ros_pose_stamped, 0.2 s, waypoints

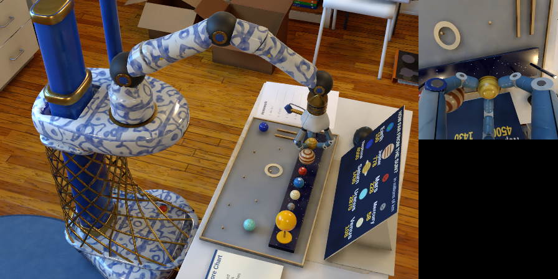R 656 83 91, 0 1 -100, 67 74 1, 37, tips 0 -27 133, 24 13 133, -21 13 132. Camera 782 -1259 1378, -24 68 -69, 95 31 -3
pose: {position: {x: 0.6561, y: 0.0830, z: 0.0911}, orientation: {x: -0.360, y: -0.933, z: -0.006, w: 0.003}}
gripper: {position: 0.0368}
thumb: {thumb_x: 0.0000, thumb_y: -0.0269, thumb_z: 0.1326}
index: {index_x: 0.0242, index_y: 0.0132, index_z: 0.1326}
middle: {middle_x: -0.0210, middle_y: 0.0131, middle_z: 0.1322}

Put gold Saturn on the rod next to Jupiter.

pose: {position: {x: 0.6565, y: 0.0827, z: 0.0884}, orientation: {x: -0.360, y: -0.933, z: -0.005, w: 0.004}}
gripper: {position: 0.0219}
thumb: {thumb_x: 0.0000, thumb_y: -0.0249, thumb_z: 0.1315}
index: {index_x: 0.0212, index_y: 0.0112, index_z: 0.1306}
middle: {middle_x: -0.0200, middle_y: 0.0121, middle_z: 0.1312}
